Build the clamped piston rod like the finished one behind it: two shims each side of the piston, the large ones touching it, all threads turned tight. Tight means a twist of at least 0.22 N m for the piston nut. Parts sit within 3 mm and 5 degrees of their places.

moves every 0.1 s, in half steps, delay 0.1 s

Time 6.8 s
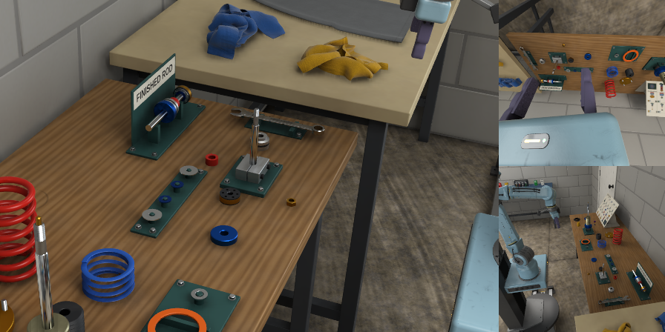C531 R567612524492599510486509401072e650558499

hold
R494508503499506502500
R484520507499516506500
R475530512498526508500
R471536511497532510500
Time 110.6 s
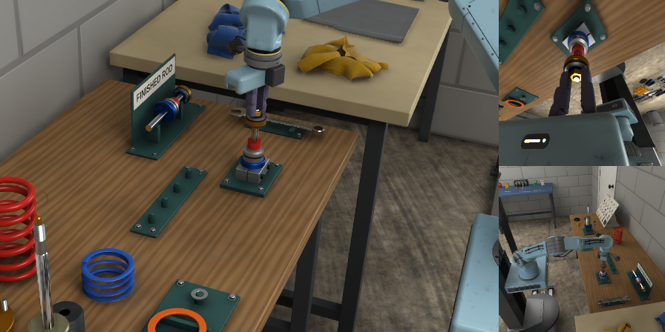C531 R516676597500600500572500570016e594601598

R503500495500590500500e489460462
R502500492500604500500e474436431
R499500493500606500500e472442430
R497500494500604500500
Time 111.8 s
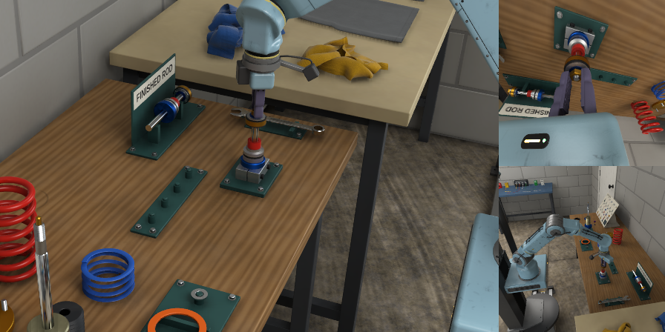C531 R515676594500600499503499400016e584586576

R486500508502610501500
R488500509502610501500
R489500512504612502500
R492500514504612502500e482500479
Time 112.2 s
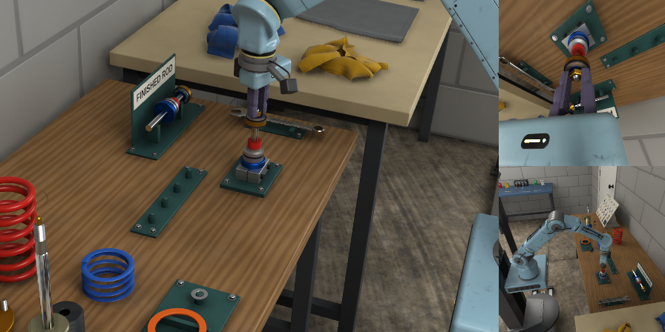C531 R514676594500600499427500432016e580584570

R494500515502616501500
R496500516502618501500
R499500515502616501500
R502500517502616501500
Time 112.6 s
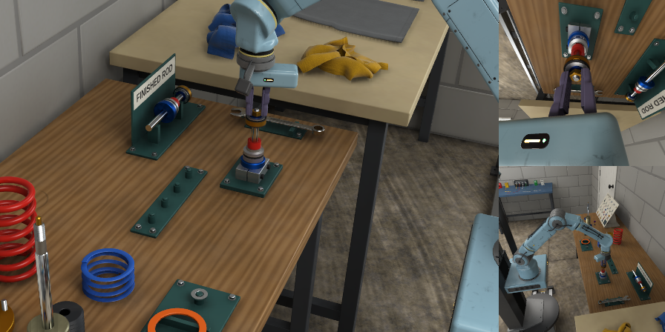C531 R513676596500600499401500513016e576584564

R503500515502616501500
R507500513502618501500
R508500511502616501500e486500476
R509500509500616500500
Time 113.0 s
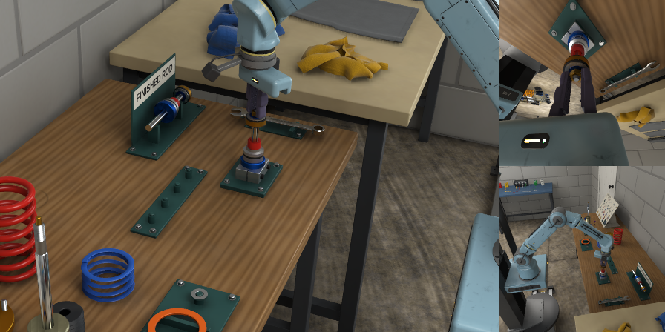C531 R514676597500600500457500590016e571584556

R510500508500614500500
R509500505501604498500
R508500502501596498500
R506500501500582500500
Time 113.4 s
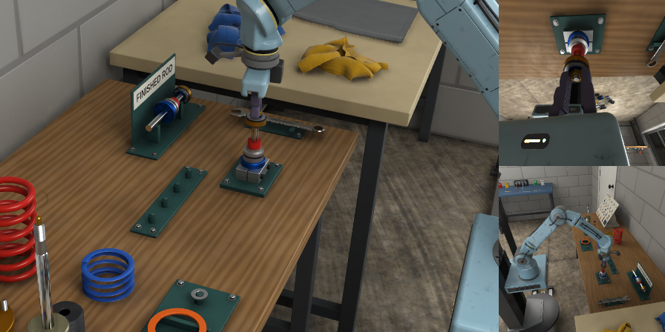C531 R515676598500600499534501594016e567584550

R506500501500570500500
R504500500500560500500
R504500500500556500500
R504500497501550498500e483508472
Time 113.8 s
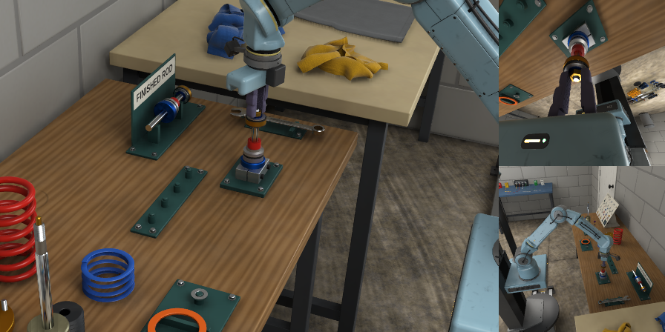C531 R516676598500600499573501569017e565585546

R502500496501540498500e479510468
R501500498500526500500
hold
hold
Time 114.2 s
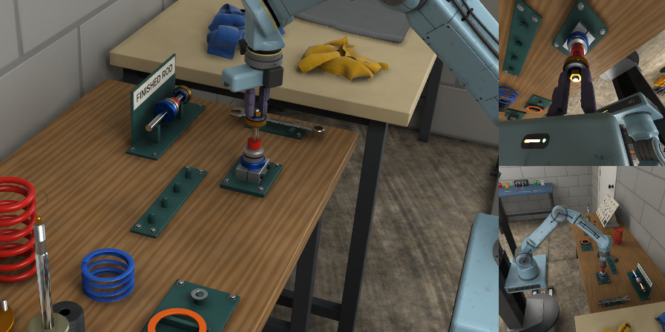C531 R517676597500600500584500554018e562587542

R498500499500502500517
hold
hold
hold
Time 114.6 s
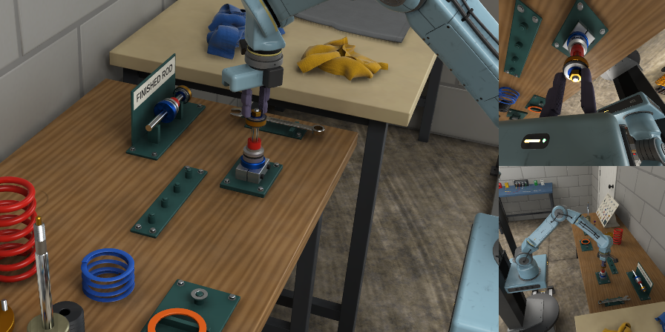C531 R517676597500600500585500553032e562587542

hold
R500500500
R502496501500498500537e497502489
R504478500e497498480
R505460498e502492476
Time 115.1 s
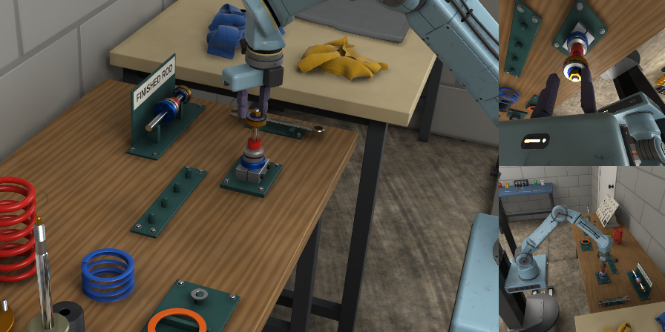C531 R517676598500600500585500553038e562587541

R511440492e510484469
R517428486e521474466
R528426479
R536434476
